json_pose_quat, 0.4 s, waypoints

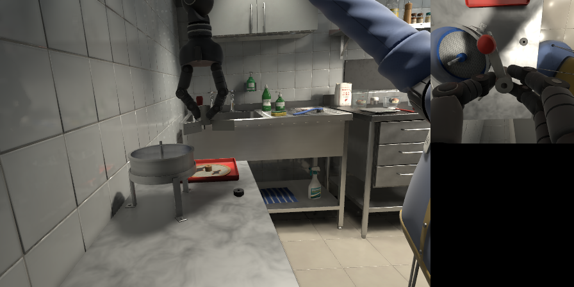R 639 -34 1081, 0 1 -100, -96 -29 0, 12, tips 0 -19 176, 15 16 177, -15 15 178. Camera 345 583 1147, 39 -89 -22, -92 -39 -5
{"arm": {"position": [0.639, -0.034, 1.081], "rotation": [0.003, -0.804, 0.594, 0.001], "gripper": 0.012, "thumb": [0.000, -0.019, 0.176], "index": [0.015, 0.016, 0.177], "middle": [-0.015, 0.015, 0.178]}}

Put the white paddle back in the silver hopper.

{"arm": {"position": [0.756, 0.004, 1.070], "rotation": [0.000, -0.711, 0.703, -0.003], "gripper": 0.000, "thumb": [0.000, -0.006, 0.171], "index": [0.015, 0.007, 0.174], "middle": [-0.015, 0.004, 0.173]}}
